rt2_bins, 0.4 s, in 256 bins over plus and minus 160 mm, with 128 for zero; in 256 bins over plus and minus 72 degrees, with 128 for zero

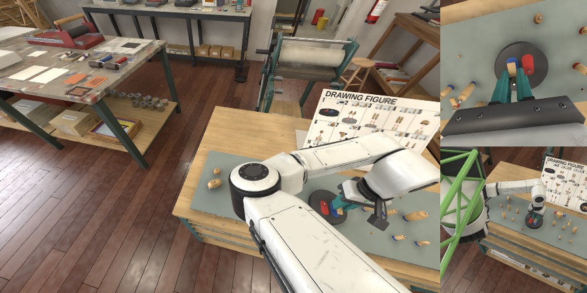R 669 -205 910, 0 0 -100, 25 97 0, 16. Base. Camera 517 194 1422, 62 -1 -79, -1 -100 0

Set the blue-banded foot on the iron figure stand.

0 129 128 116 128 128 129 254 128 128 128
